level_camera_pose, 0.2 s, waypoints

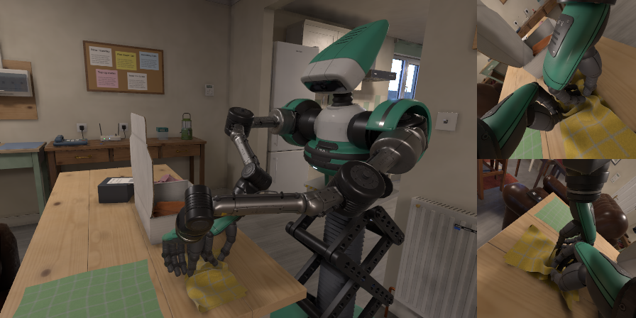R -36 374 580, -1 100 0, -89 -1 -46, 1, tips 16 44 121, 21 59 123, 4 61 124, -12 59 121, -27 62 109. L -100 378 542, 0 100 1, 47 1 -88, 0, tips 14 -40 124, 21 -51 126, 4 -51 125, -13 -47 122, -28 -49 109. Base. Camera 1205, 1 21 98, 100 -3 0
R491594395499600500411499454001t500500500i500500500m500500500r500500500l500500500 L475594386500600501547501412000t500500500i500500500m500500500r500500500l500500500 B500500500

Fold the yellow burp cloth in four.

R491591395499600500411499454018t499486503i500504502m500502501r500504500l500504500 Lt506463480i497522489m501510494
